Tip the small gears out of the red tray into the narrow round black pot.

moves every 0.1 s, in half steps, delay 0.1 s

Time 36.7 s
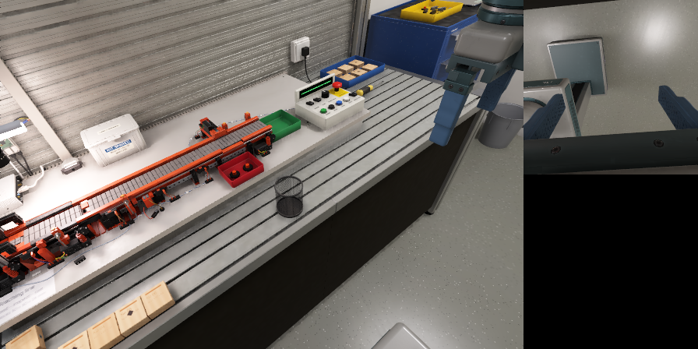C542 R564561330500600501581500558110e534488249

hold
R491504505
R479510513501500501500
R457520527503500503500
R434532540504500502500
R418540549505500503500
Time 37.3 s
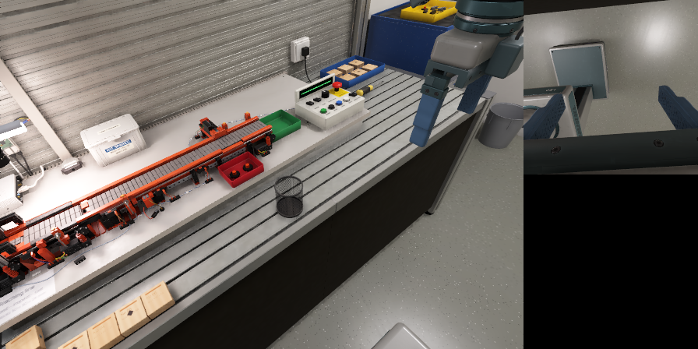C542 R557564335499600502581500558110e534488250

R413542553505500503500
R414542554507500505500
R413544556507500505493
R412546554507500505500
R414548554507500505489
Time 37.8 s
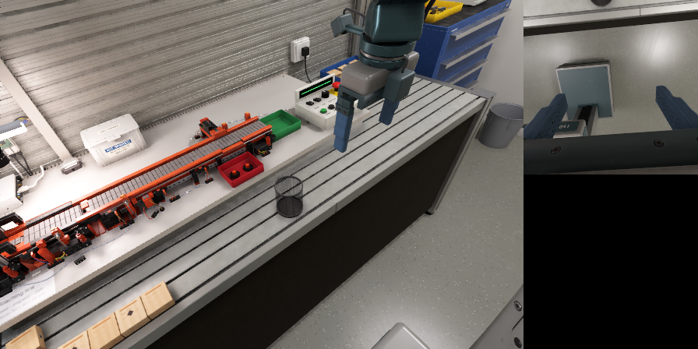C542 R532577351495600508581499558103e533490264

R417548554507500505500
R417550554508500506485
R416552553508500506500
R417552554508500506483
R420554555508500506500
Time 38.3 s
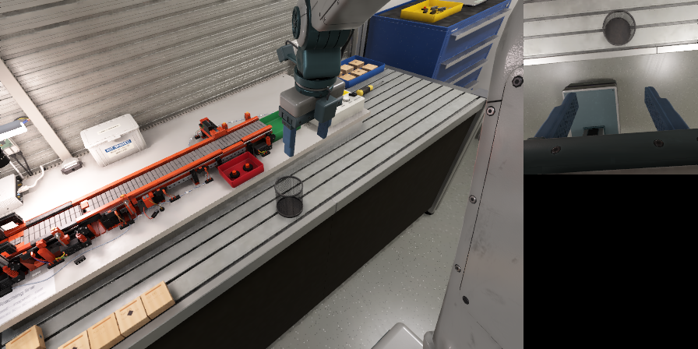C542 R511589364491599513582500558064e531493277

R420556555508500506482
R422558553510498505500
R424562553510498505483
R427566554509500508500
R430568554511500509490
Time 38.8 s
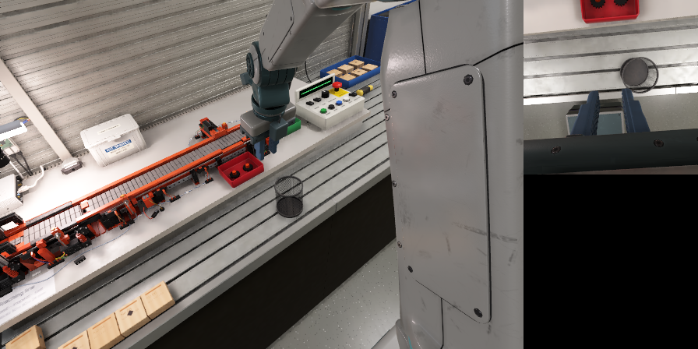C542 R488607380485597520581500558026e523503299

R434570553512500508500
R437574553512500508500
R445578549512500508500
R455580545512500508500
R469566535510500505500
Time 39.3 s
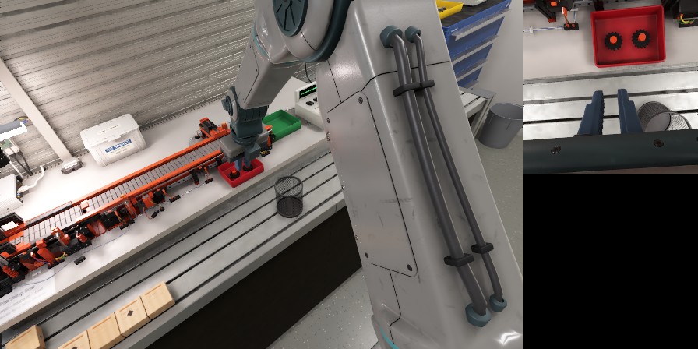C542 R472627393478593530581500558016e514517315

R483546523505500503500
R492524512
hold
hold
hold
hold
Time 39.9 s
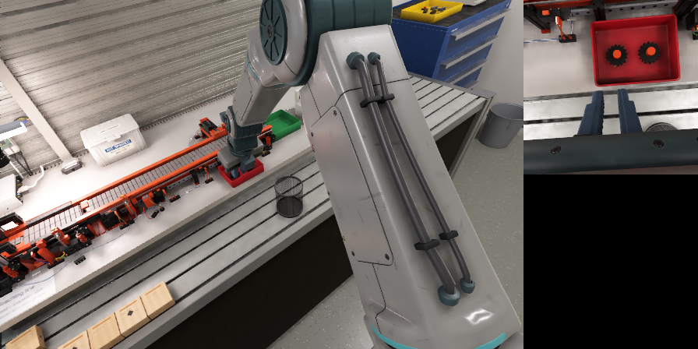C542 R469634396477592532581500558016e512522319

R493498504
R483496507
R469498514
R463500519500502500500
R469504517
R484508512
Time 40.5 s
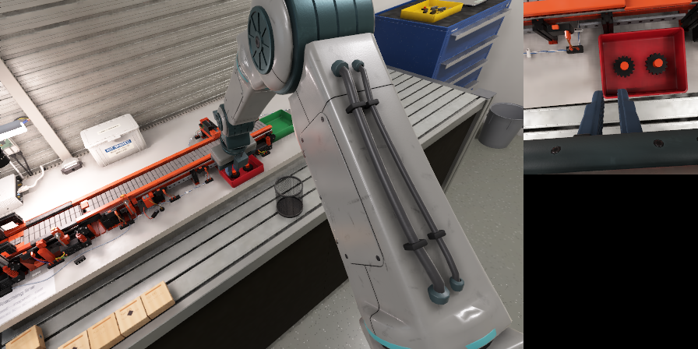C542 R463634399477592532582500558016e507525320

R494506505
hold
hold
R491514502
R486530505
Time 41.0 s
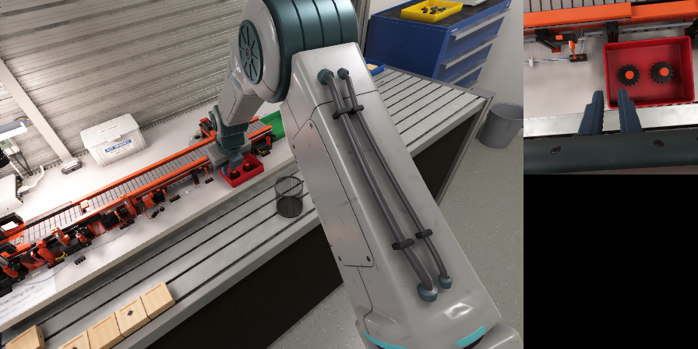C542 R461636401477592532582500557016e506527321

R484542509
R488544511
R494536508
R497524503
R499510501
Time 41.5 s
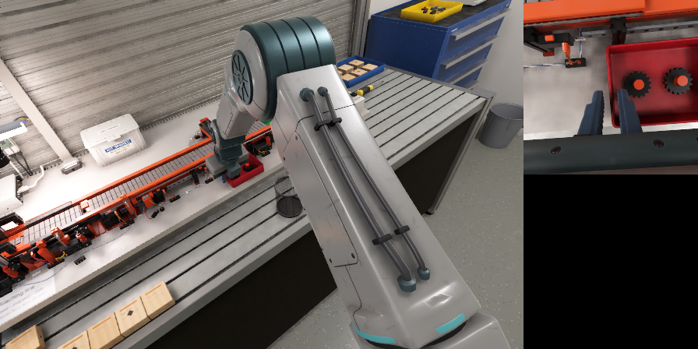C542 R458645403477592532582500557016e503535325

hold
hold
R500498500500500500484
hold
hold
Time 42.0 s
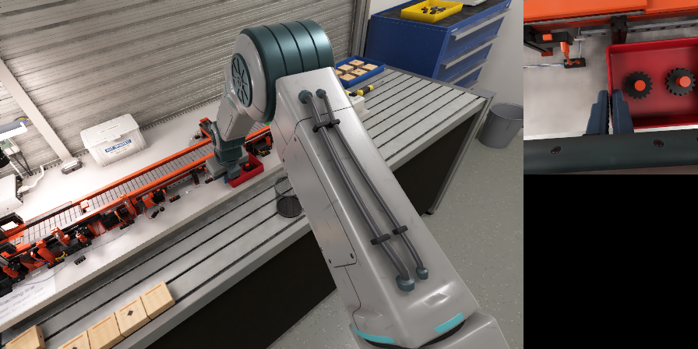C542 R458646403477592532582500557002e503535325

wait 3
R503488497
R506476492
R509458486
R511446485
R509446489
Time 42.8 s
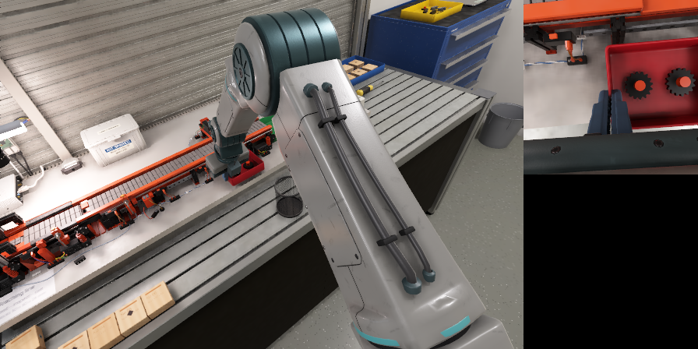C542 R459641401477592532582500557002e504531323

R506458492
R502476496
hold
R500500500
hold
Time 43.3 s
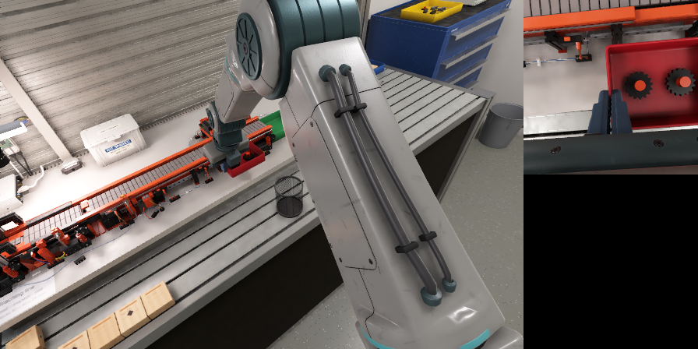C542 R460632399477592532582500558002e506525319

hold
R499494496497506500500
R495490491491514502500
R492482485484522503500
R494476484480526504500
R494472484477528507500
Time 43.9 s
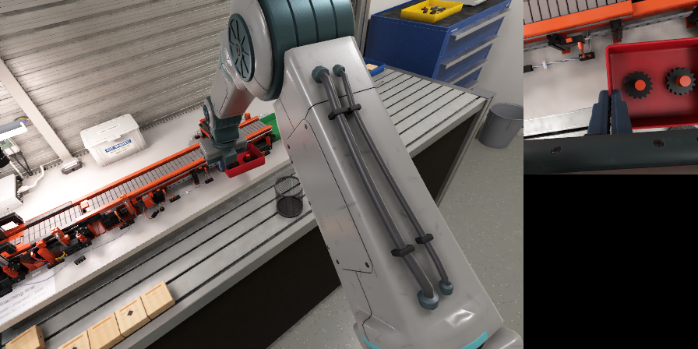C542 R459629397479595525589508545002e504524317

R497474484477530510500
R499474487477528510500
R501474489478528511500
R504474489478528514500
R508474491478528514500
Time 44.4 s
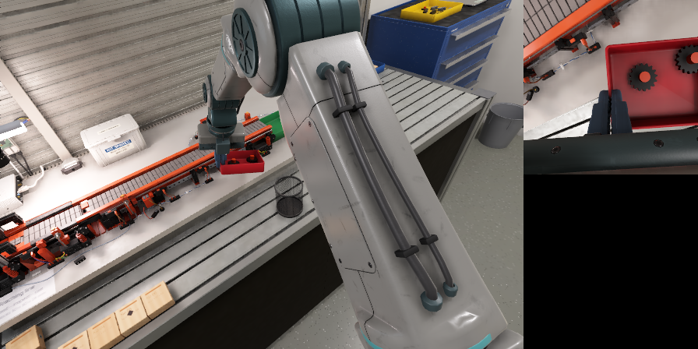C542 R459622393474596511596525516002e507523317

R510474494479526516500
R512476495481526517500
R514478495479526519500
R519478497480526520500
R521478497483526520500e545492506
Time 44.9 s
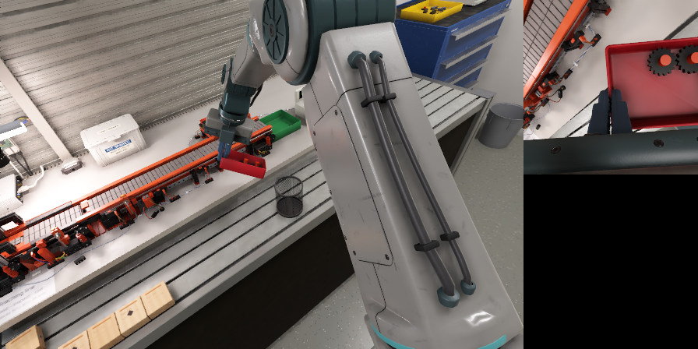C542 R462616392461592501591539489002e513522318

R524478497483528520500
R527478497484528522500
R528480499486526523500
R531482499486526523500
R536484498487524525500
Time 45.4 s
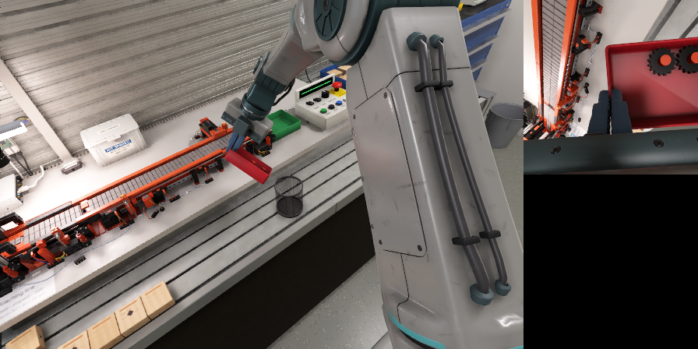C542 R470610391441581501573554458002e527518318

R538486498488524526500
R538486498488526526500
R540486497490526525500
R540488497493524525500
R534492496494520521500
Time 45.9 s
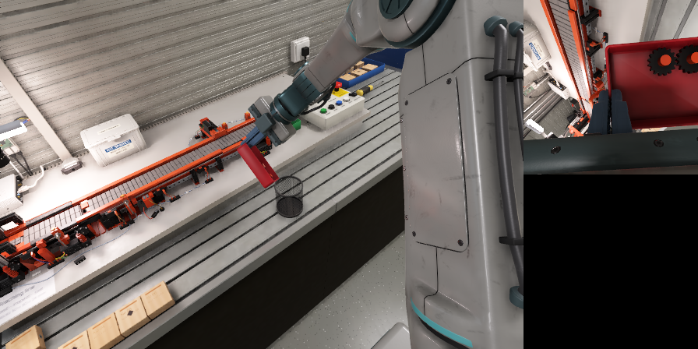C542 R480606390425565510547564439002e542516316

R524496497496514514500
R510498499498506507500
hold
R500500500
hold
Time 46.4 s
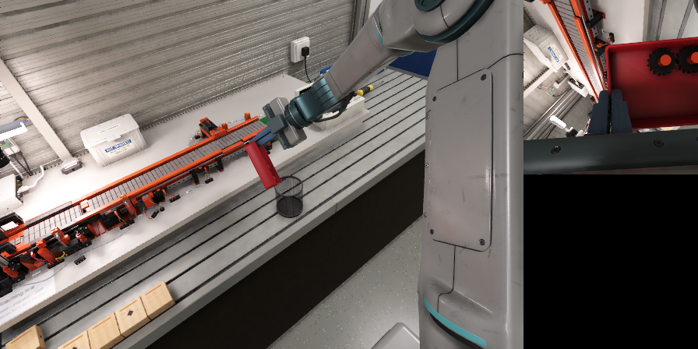C542 R483606390421560514539566435002e546516315

R501498499
R507498502498500510500
R517498504496500520500
R528500510495500528500
R531502510494500532500
R532506509492500536500
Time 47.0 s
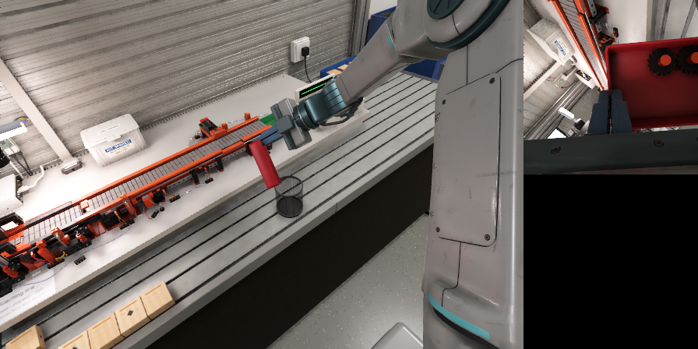C542 R487605391413548512528569433002e554523319

R535508509492500536500
R534506508494500532500
R529504506495500528500
R524502503496500525500
R522502504496500522500
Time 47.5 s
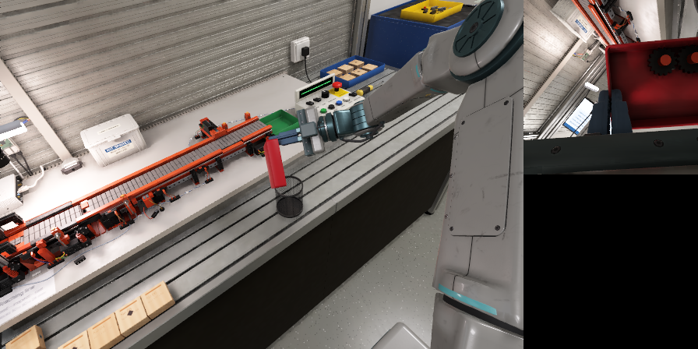C542 R496607393403521510508570429002e567536325

R520502504496500520500
R520502504496500520500
R518502503496500520500
R520504504496500520500
R520504504496500520500
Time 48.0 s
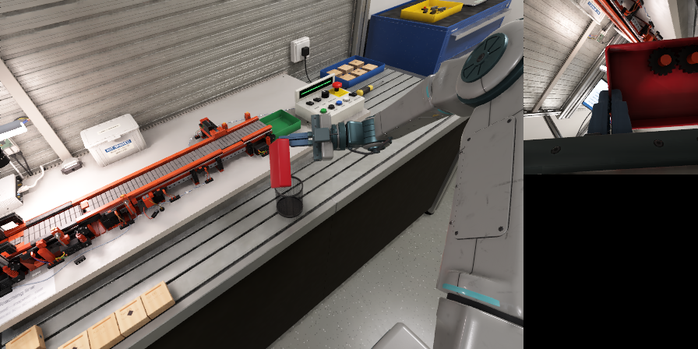C542 R502607394401503510495568427002e573546327

R521504503497502521500
R522506504496502522500
R522508504496500522500
R518506503496500520500
R515506502496500517500
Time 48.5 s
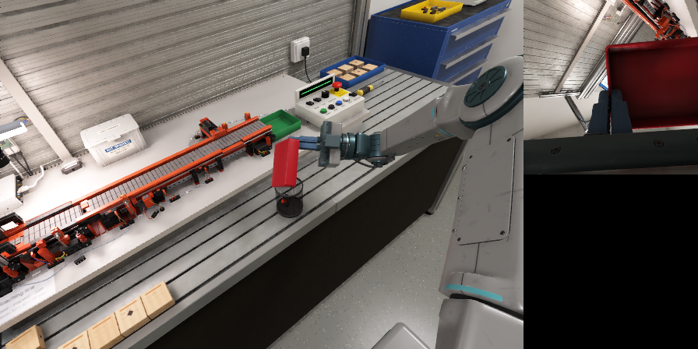C542 R508609396402484510481563425002e578558329

R508502501498500510500
hold
hold
hold
R500500500
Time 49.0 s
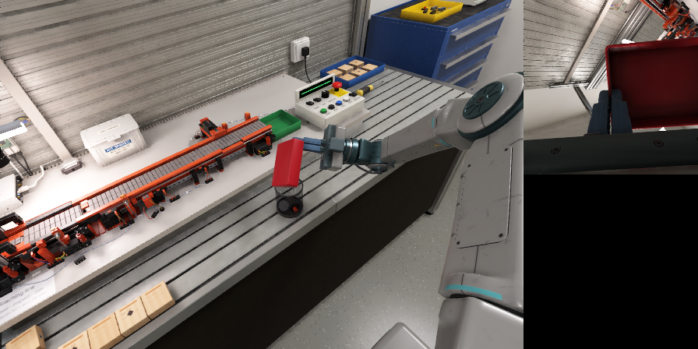C542 R509610396403478511478561424002e579561329

hold
R492496499502500493500
R482490500504500483500
R469482501504498475500
R462478502506494468500
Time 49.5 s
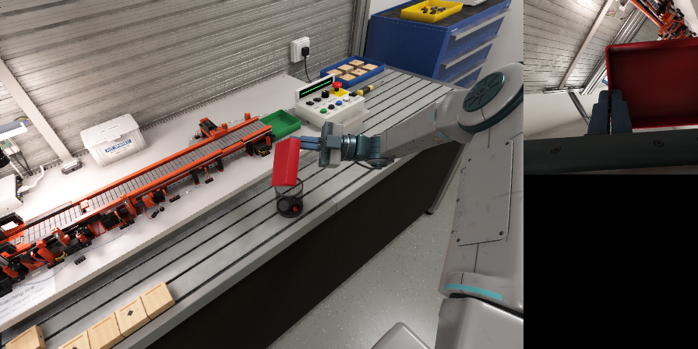C542 R506608396401488510485565425002e576554328

R457480503508488466500
R454482506508482469500
R453486504509480471500
R454488503509480471500
R455490500510480469500
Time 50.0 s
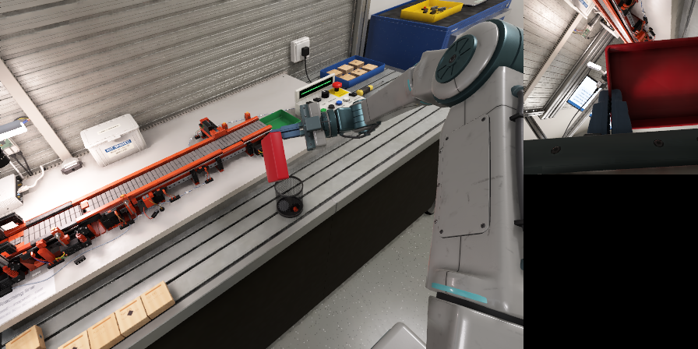C542 R493603397402517495516570431002e562542330

R455492500512478471500
R456496499513478472500
R456496499514480474500
R458498495516480473500
R459502493516478473500
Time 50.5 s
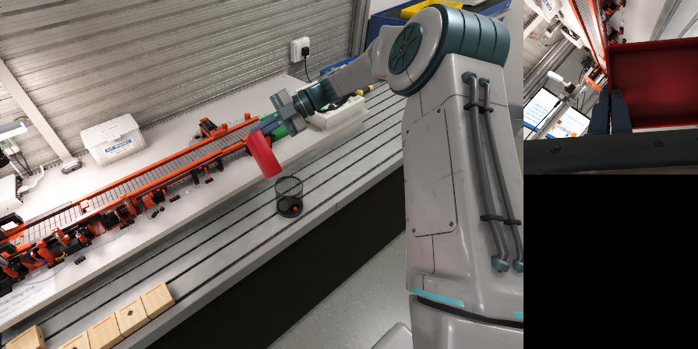C542 R481602396412544480547570446002e547537331

R461506495517478474500
R463508495519480476500
R466510492519480476500
R468512491521480476500
R471514491523478477500
